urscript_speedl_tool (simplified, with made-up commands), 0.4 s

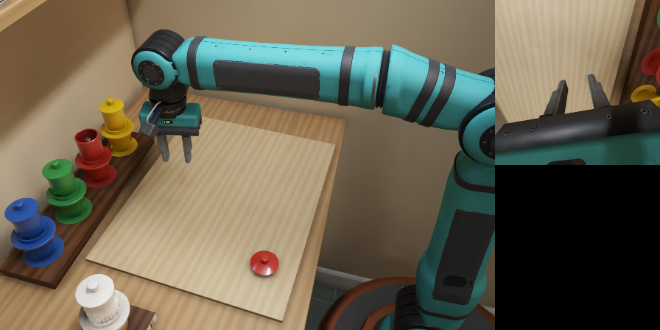R -149 619 682, 0 100 0, -100 0 8, 35. Camera 768, 0 69 73, 100 0 0

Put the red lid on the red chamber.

speedl(in_tool([0.152, -0.178, 0.062, 0.00, 0.00, 0.00]), a=5)
rq_move(173)
